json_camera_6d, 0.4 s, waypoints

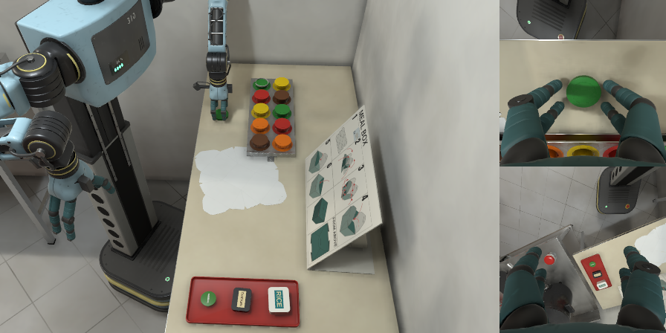R -353 89 920, 0 64 76, 44 -69 58, 112, tips 19 -66 131, 19 66 131, -19 66 131, -19 -66 131. L -112 -212 1626, 0 65 76, 4 -76 65, 56, tips 19 36 131, 19 -37 131, -19 -37 131, -19 36 131. Base. Camera 1134, 0 -64 -76
{"right": {"position": [-0.353, 0.089, 0.920], "rotation": [-0.900, -0.335, 0.278, 0.435, -0.687, 0.582], "gripper": 0.112, "thumb": [0.019, -0.066, 0.131], "index": [0.019, 0.066, 0.131], "middle": [-0.019, 0.066, 0.131], "ring": [-0.019, -0.066, 0.131]}, "left": {"position": [-0.112, -0.212, 1.626], "rotation": [-0.999, -0.037, 0.026, 0.045, -0.761, 0.647], "gripper": 0.056, "thumb": [0.019, 0.036, 0.131], "index": [0.019, -0.037, 0.131], "middle": [-0.019, -0.037, 0.131], "ring": [-0.019, 0.036, 0.131]}, "base": [0.000, 0.000, 0.000]}

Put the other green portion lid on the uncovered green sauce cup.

{"right": {"position": [-0.353, 0.088, 0.920], "rotation": [-0.900, -0.335, 0.279, 0.436, -0.687, 0.582], "gripper": 0.112, "thumb": [0.019, -0.066, 0.131], "index": [0.019, 0.066, 0.131], "middle": [-0.019, 0.066, 0.131], "ring": [-0.019, -0.066, 0.131]}, "left": {"position": [-0.111, -0.204, 1.635], "rotation": [-0.999, -0.030, 0.021, 0.036, -0.761, 0.647], "gripper": 0.043, "thumb": [0.019, 0.028, 0.131], "index": [0.019, -0.030, 0.131], "middle": [-0.019, -0.029, 0.131], "ring": [-0.019, 0.029, 0.131]}, "base": [0.000, 0.000, 0.000]}
